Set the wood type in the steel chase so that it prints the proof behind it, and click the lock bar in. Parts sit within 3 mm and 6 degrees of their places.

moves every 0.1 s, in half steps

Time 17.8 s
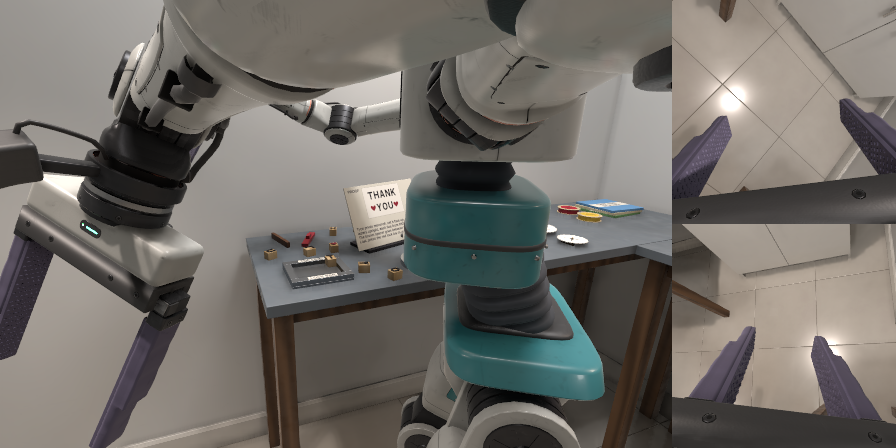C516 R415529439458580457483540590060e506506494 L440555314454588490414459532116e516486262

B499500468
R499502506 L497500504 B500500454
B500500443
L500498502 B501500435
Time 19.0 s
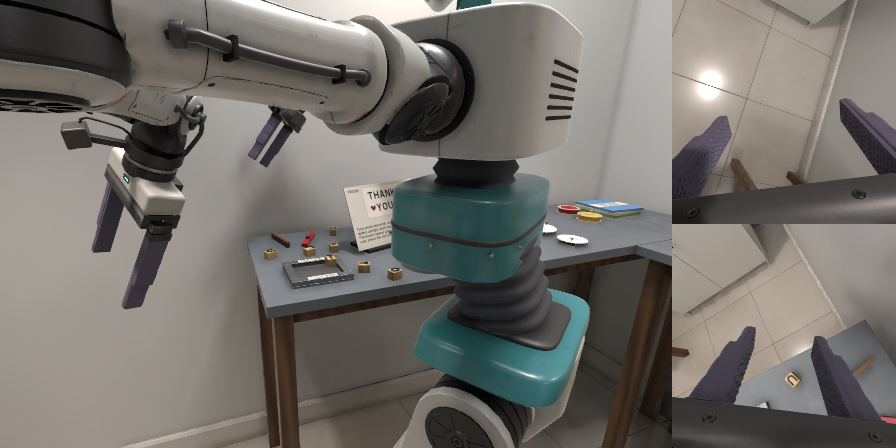C516 R449529497444580479523540589060e555506510 L420555373454588509435459564116e467487294

hold
hold
hold
R515512513512502497486
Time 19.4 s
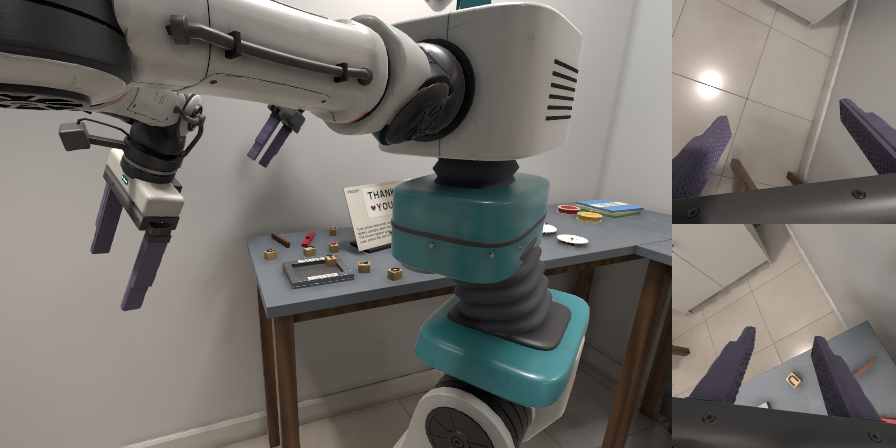C516 R449530497444580479522539589060e555506510 L420555373454588509435459564116e467486294

R531524528526504496500
R551538544539504493500
R566546552547504491500
R573552559547502489500
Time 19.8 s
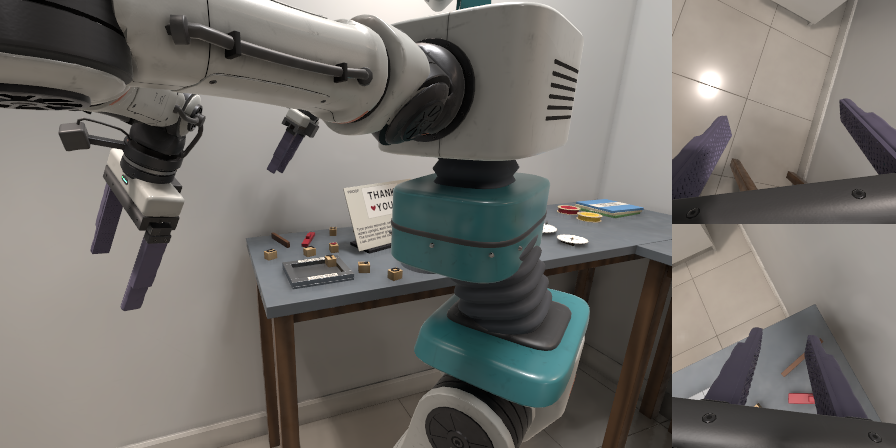C516 R461539507448585507526508596046e564507514 L420555373454588509435459564116e467486294

R578554562543500490500
R582558561535498490500
R583558559524494488500
R581558555513490487500
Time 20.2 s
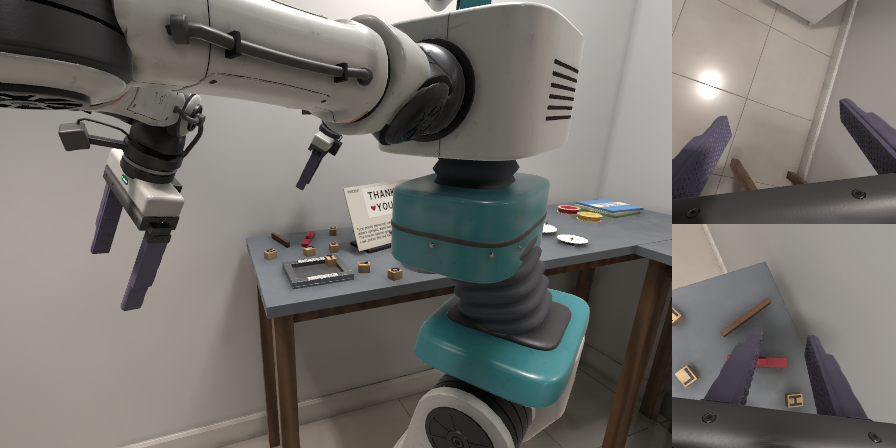C516 R479551520454585526523483596046e579510519 L420555373454588509435459564116e467486294

R580560551501488485500
R578566545490488484500
R573570540482486484500
R556568528478486487500
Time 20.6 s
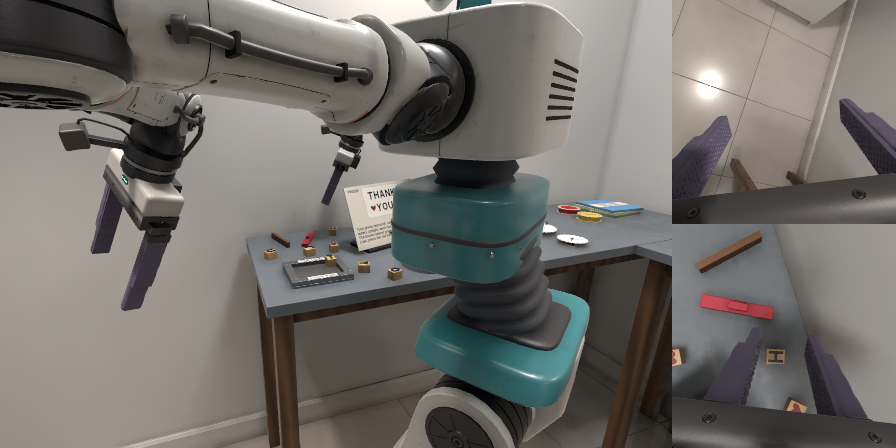C516 R496566530462592514511490599046e594512520 L420555373454588509435459564116e467486294

R539562516479490489500
R522550507486492491500
R509536502490494494500
R502520500
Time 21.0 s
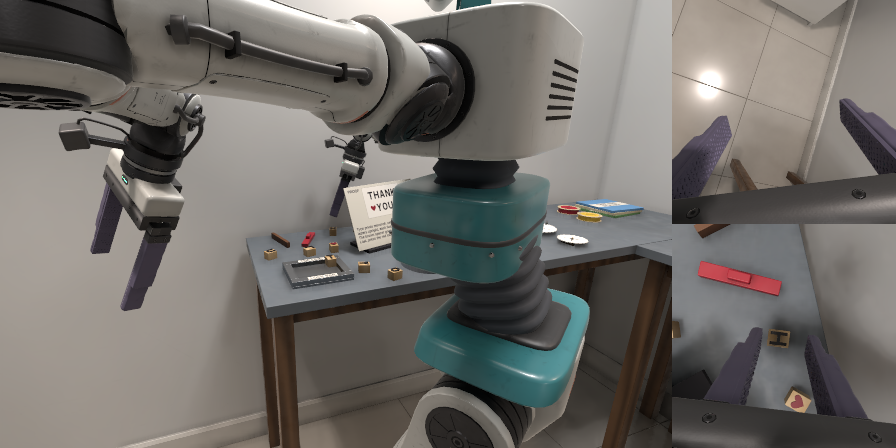C516 R500576531467594502505500600046e596514519 L420555373454588509435459564116e467486294

hold
hold
hold
hold
R493516497500498498500
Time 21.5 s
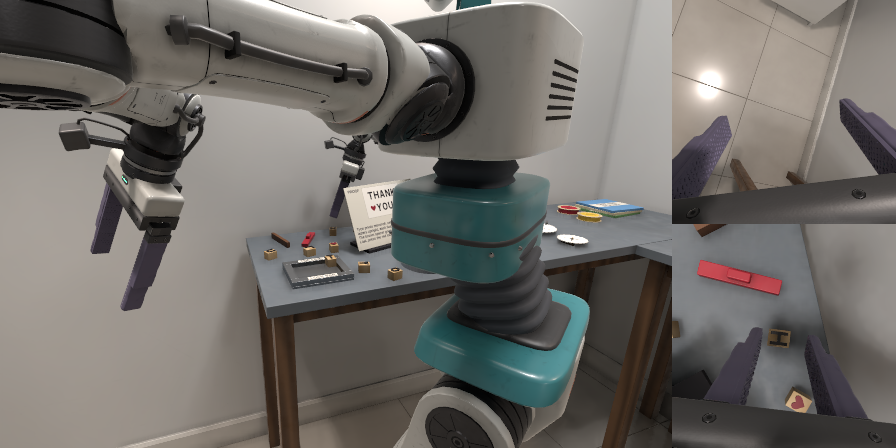C516 R499576531467595502505500600046e596514519 L420555373454588509435459564116e467486294

R488532493
R490540494
R498540499
R500536498
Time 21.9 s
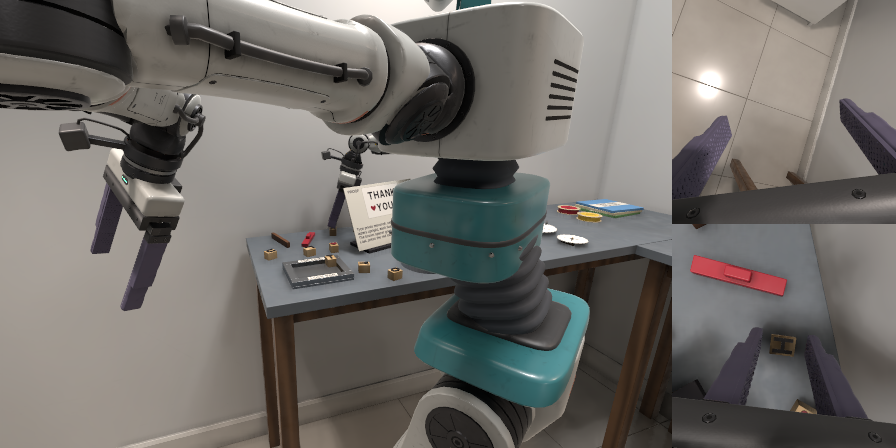C516 R498585530468595501504500600046e594518518 L420555373454588509435459564116e467486294

R500528500
R500518500
R500508500500498500500
R500504500
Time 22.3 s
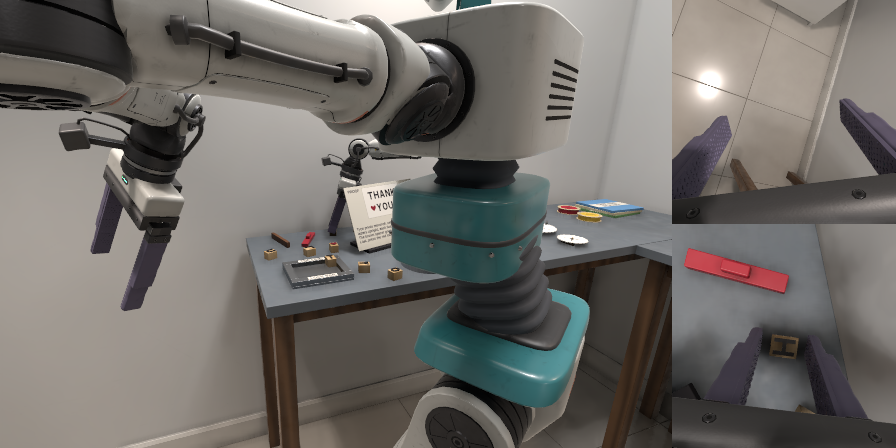C516 R498588530468595501504500600046e593519518 L420555373454588509435459564116e467486294

hold
hold
R500500500500500500477
hold
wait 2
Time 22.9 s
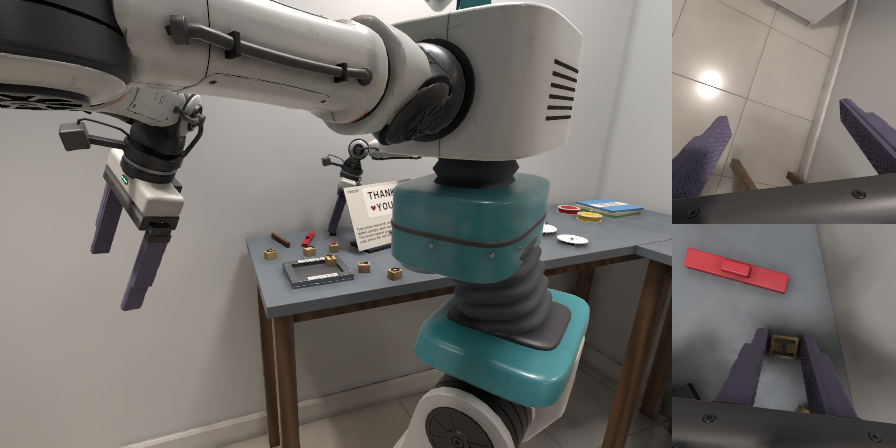C516 R498589530468595501503500600027e593519517 L420555373454588509435459564116e467486294

hold
R500500500500500500492
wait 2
R500490500500500500504
R500478500
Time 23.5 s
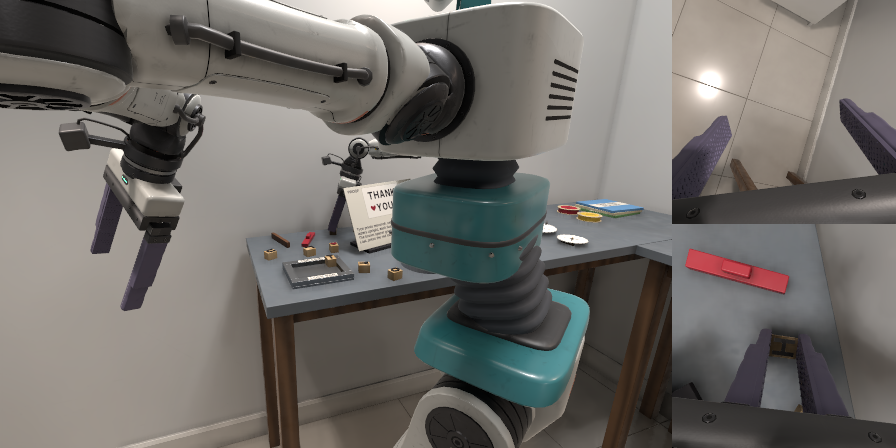C516 R498587530468595501503500600027e593519518 L420555373454588509435459564116e467486294

R498466500
R498456500
R499440502509500502500
R500422502519498504500
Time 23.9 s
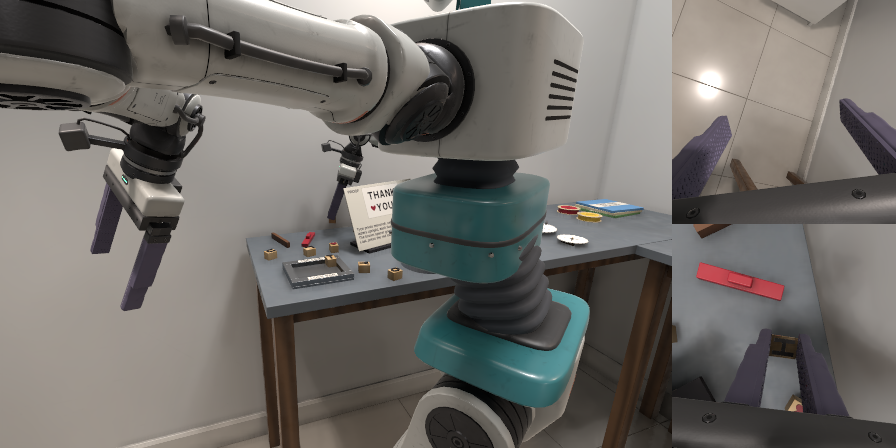C516 R497576530467594506503495600027e594516519 L420555373454588509435459564116e467486294

R499402494526496506500
R494390485528496506500
R491396463526496504500
R488412439522494505500
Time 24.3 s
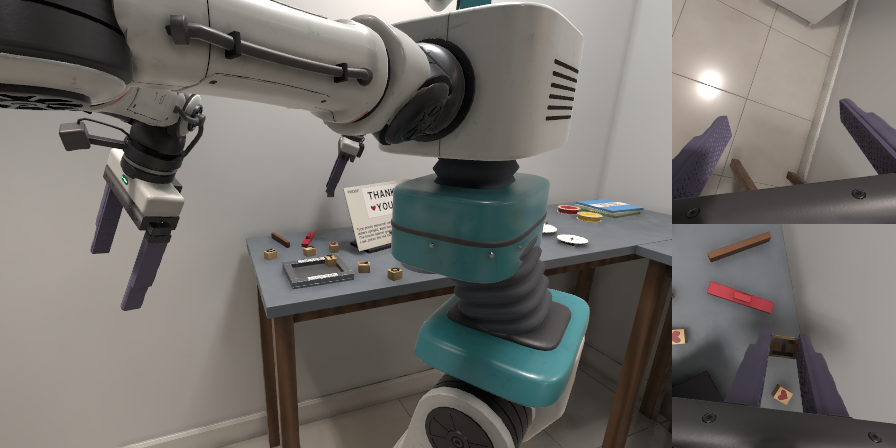C516 R496553524462590523501475597027e595508521 L420555373454588509435459564116e467486294

R486444413516490507500
R485476393507490504500
R485494384499488502500e456502496
R484500380494486501500e452502495
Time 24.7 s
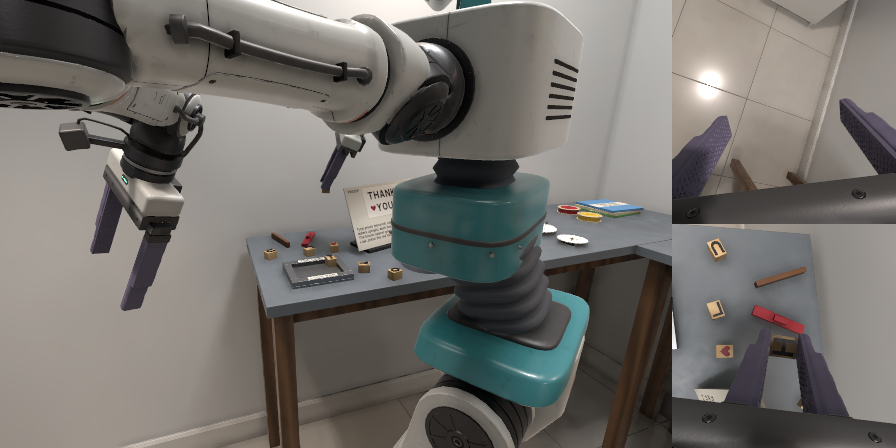C516 R493547501457587524494471595027e587507520 L420555373454588509435459564116e467486294

R484502378488486501500
R486506378483486498500
R487520384482484494500
R491540391481484490500
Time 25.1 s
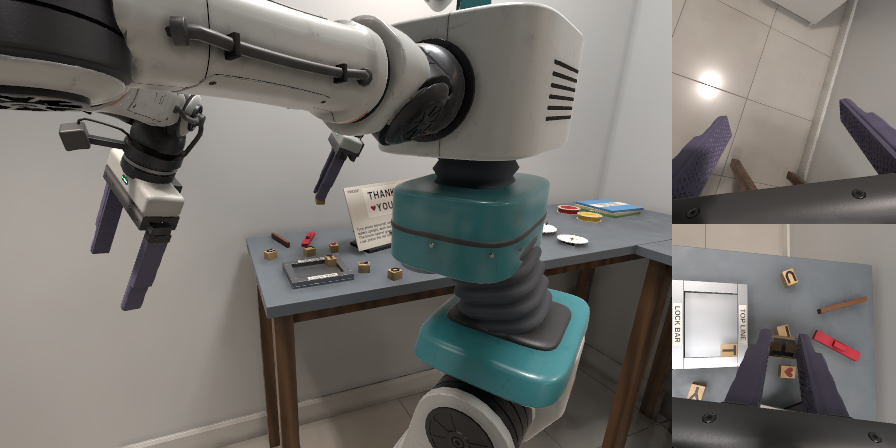C516 R490551475458590509482482597027e574510517 L420555373454588509435459564116e467487294

R495570415481486488500
R497594441483488488500
R500598465485488489500
R502584481488490491500
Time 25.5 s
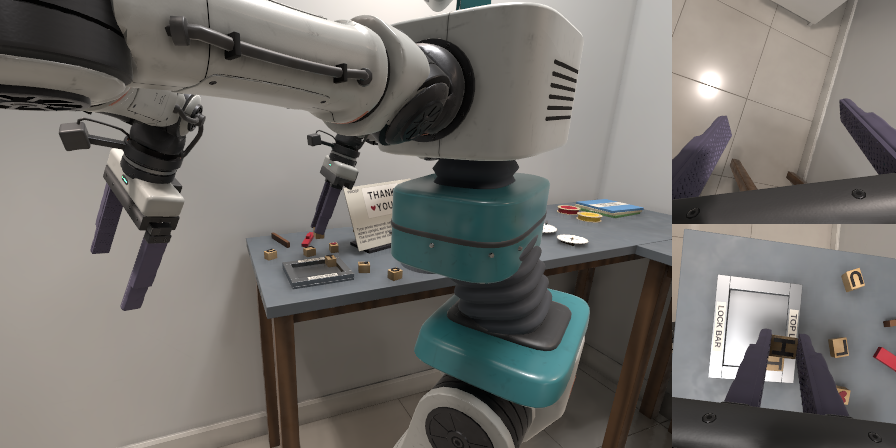C516 R490570463466594494472496596027e570519513 L420555373454588509435459564116e467487294

R503560493492494492500
R503540497494496493500
R500520498
R500508500
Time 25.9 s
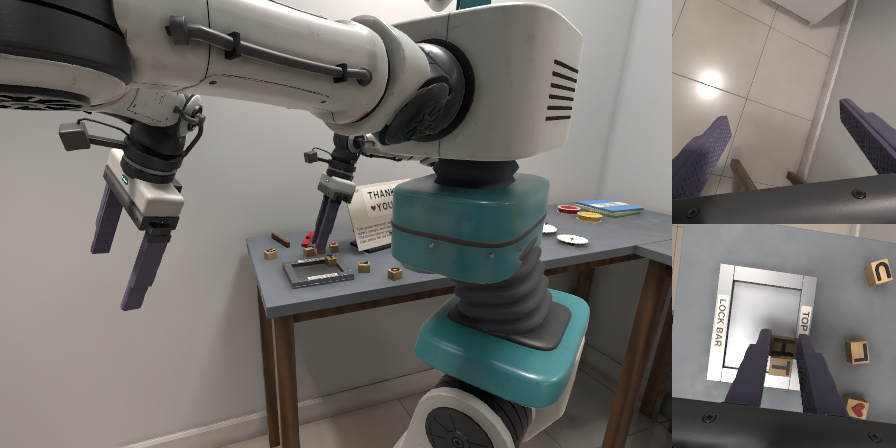C516 R490578462470595490470501595027e571524512 L420555373454588509435459564116e467486294

hold
hold
R502512501
R504524501502498501500
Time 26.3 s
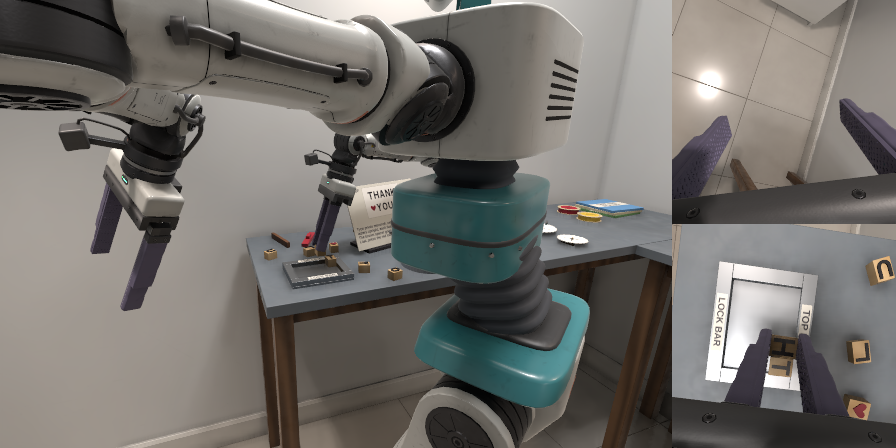C516 R490580462470595490470500595027e571524512 L420555373454588509435459564116e467486294

R504532501
R502532501
R500526502
R502518500
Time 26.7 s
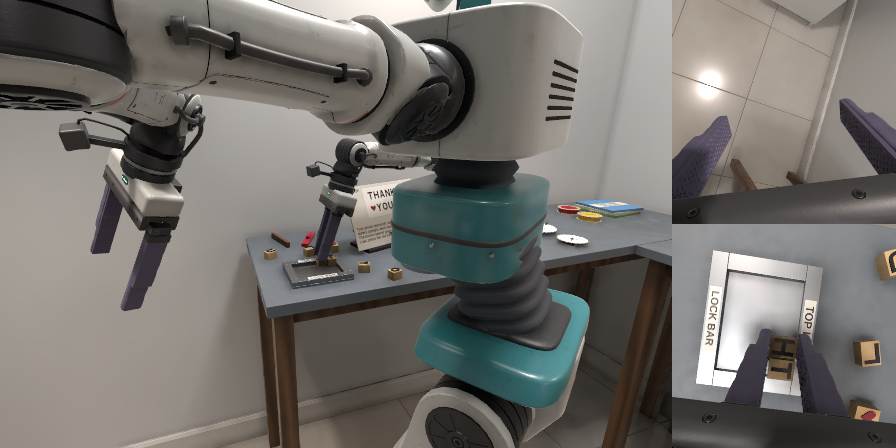C516 R491586462470595491469499595027e573527511 L420555373454588509435459564116e467486294

R503510503
R503504505
R503502503
R503502503500500500510
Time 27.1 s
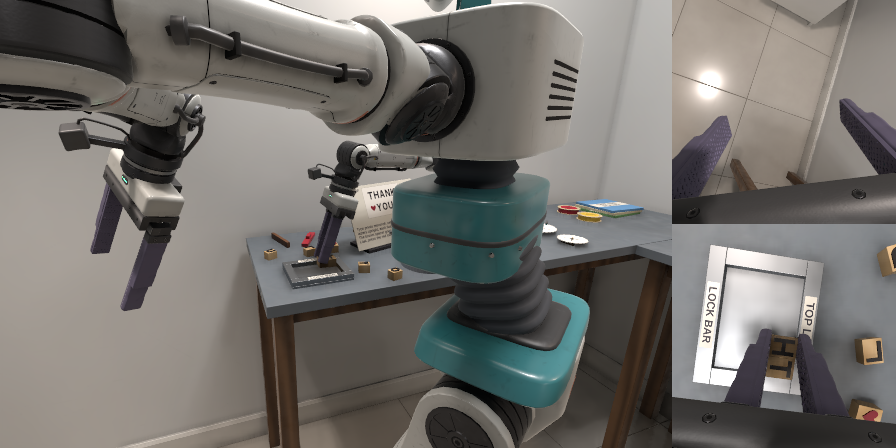C516 R491587463470595490469499595027e574527511 L420555373454588509435459564116e467486294

R500500502500500500507
R500500502
hold
hold
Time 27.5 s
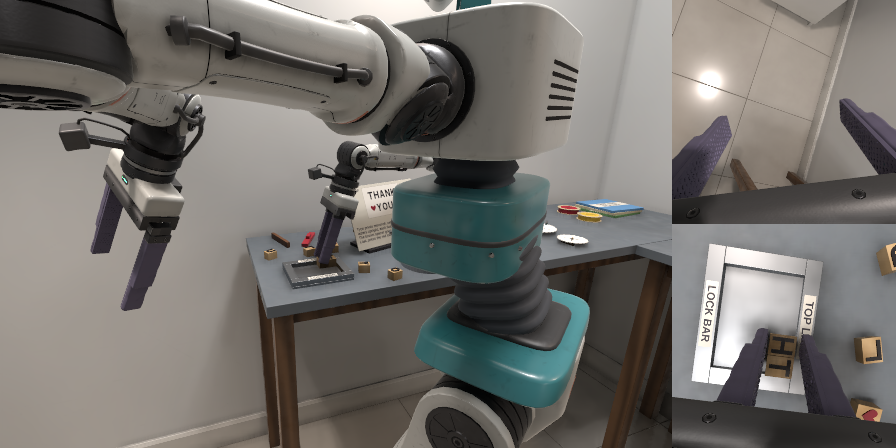C516 R492587463470595491469499595034e575527511 L420555373454588509435459564116e467486294

R500500500
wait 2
R500494500
R500484500
R500474500
R500464500500502500512
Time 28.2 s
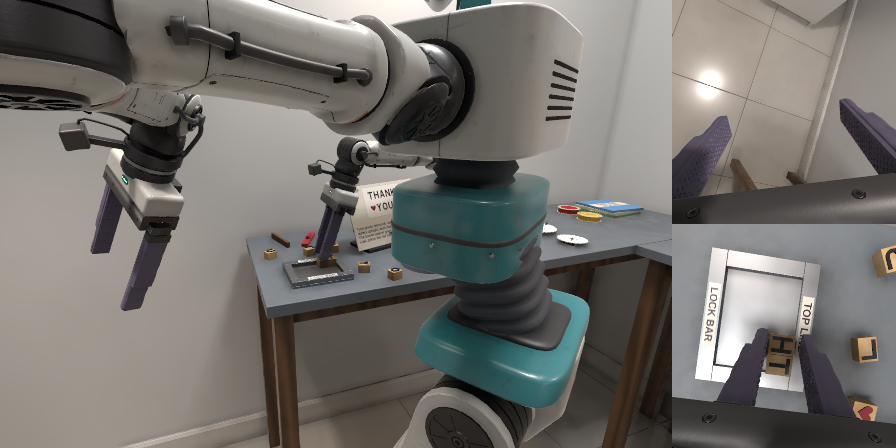C516 R492584463470595491469499595034e574526512 L420555373454588509435459564116e467486294

R499442502499514502500
R497422505497528505500
R495406514495540505500
R492394527496548507500
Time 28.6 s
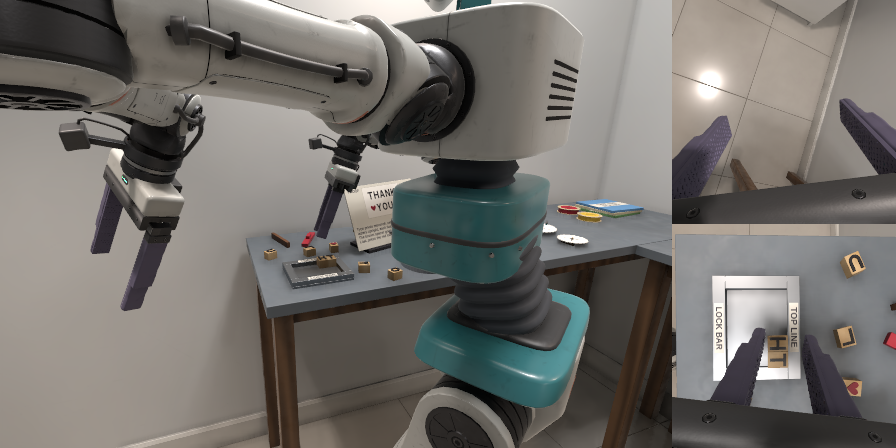C516 R491567465465594495488501599046e572521513 L420555373454588509435459564116e467486294

R488398546496552509500
R485414567494552510500
R482446590494554510500
R482474607496556511500
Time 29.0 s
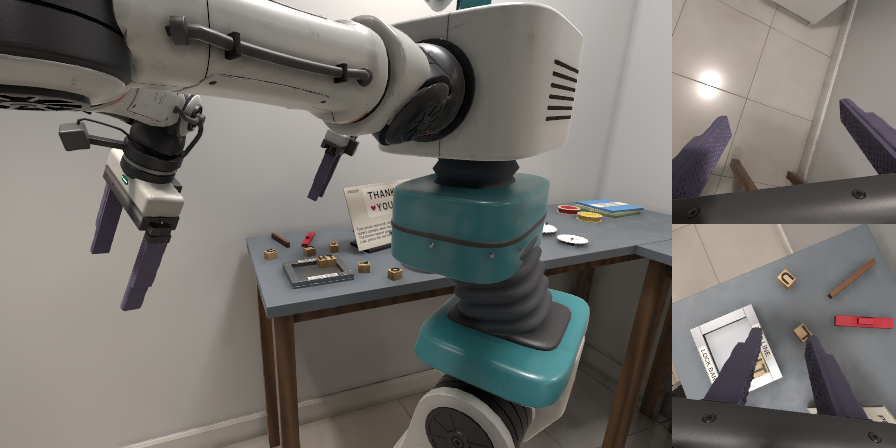C516 R488549479459591506528506596046e573514516 L420555373454588509435459564116e467486294

R490490615497558513500e540492513
R502498616495558514500
R520500612495558514500
R536500609493558512500
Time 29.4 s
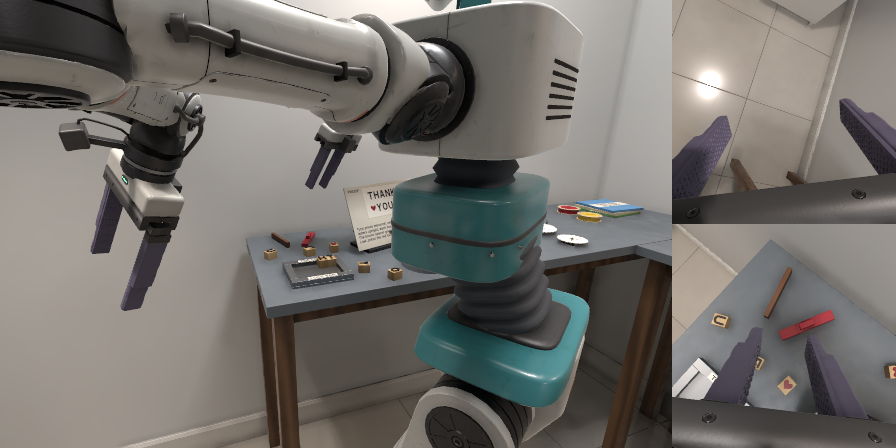C516 R488548505456587522565514574046e583513518 L420555373454588509435459564116e467486294

R548498602491558512500
R560500597491558512500
R568500591488558511500
R575500585486558511500
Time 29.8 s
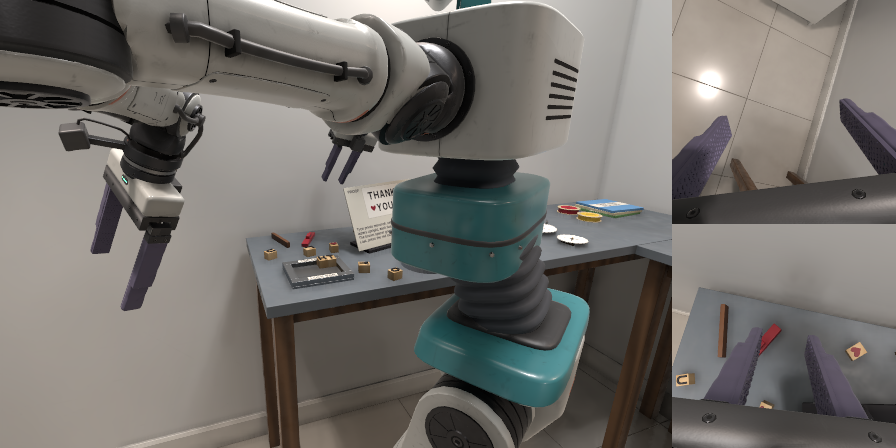C516 R501547526461586533589526537046e597514519 L420555373454588509435459564116e467486294

R582500577482556510500
R586502570478556511500
R592502561476556510500
R598502551473554508500
